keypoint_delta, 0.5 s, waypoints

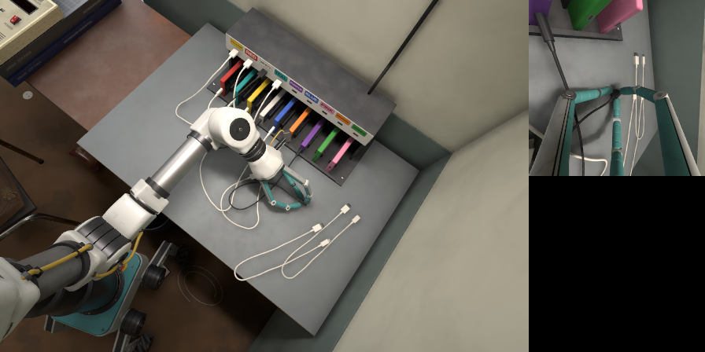R 166 821 202, 63 68 -37, 5 -51 -86, 16, tips 0 -16 200, 12 7 200, -12 6 200. Base. Camera 841, 8 95 31, 100 -8 0

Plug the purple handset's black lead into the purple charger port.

R499498493508495510496513513t500502500i500500499m500500500 B500500500
